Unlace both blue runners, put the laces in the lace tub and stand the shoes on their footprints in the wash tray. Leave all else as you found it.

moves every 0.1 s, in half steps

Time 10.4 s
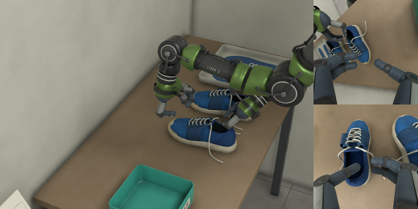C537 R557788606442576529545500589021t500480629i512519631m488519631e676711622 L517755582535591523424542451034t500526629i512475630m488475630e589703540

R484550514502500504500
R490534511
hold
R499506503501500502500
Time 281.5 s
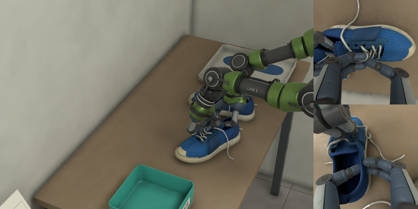C537 R551795611442575468453501588001t500487626i512503628m488507630e646707628 L538788597510595529416524451000t500507630i512493632m488495631e610709534

Lt500494500i500507499m500505500
Lt500496497i500505497m500503498
Lt500489492i500511493m500508495
Lt500483486i500516489m500513491
L502498499t500482485i500517489m500513491
L501494497
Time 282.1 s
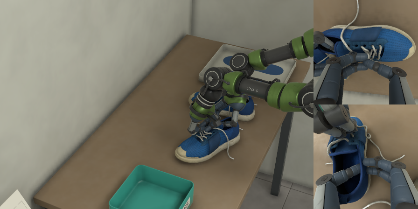C537 R551795611442575468453501588001t500487626i512503628m488507630e646707628 L538788597510595529416524451000t500502628i512496631m488500629e610709534

L500490496t500485488i500515490m500511493
L502488490
L505486482
L513486475
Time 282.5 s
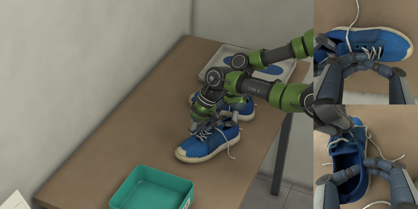C537 R551795611442575468453501588001t500487626i512503628m488507630e646707628 L539786596510595529416524451000t500502628i512496631m488500629e611710533

L516488468
L514490474
L510494482
hold
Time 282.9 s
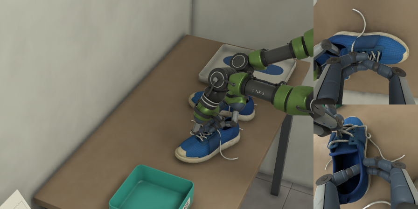C537 R551795611442575468453501588001t500487626i512503628m488507630e646707628 L541785592510595529416524451000t500502628i512496632m488500629e615710530

hold
hold
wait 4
Lt500490492i500511492m500507495
Lt500505498i500497497m500493500
